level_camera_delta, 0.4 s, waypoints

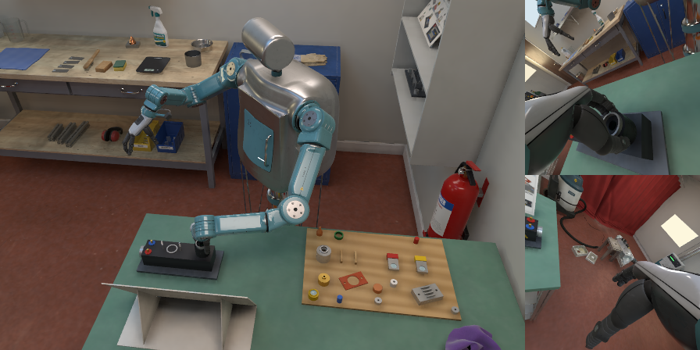R -502 1033 1439, 0 100 0, -83 0 -56, 96, tips 15 -12 123, 21 106 124, 4 106 125. L -229 1174 1034, 0 100 0, 51 0 -86, 44, tips 17 -17 124, 25 -75 125, 7 -77 125. Base. Camera 1283, -1 64 77, 100 1 0

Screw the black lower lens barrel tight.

R499501500500500500500 L497499499500543500485t498476494i498511498m500511497 B500500500
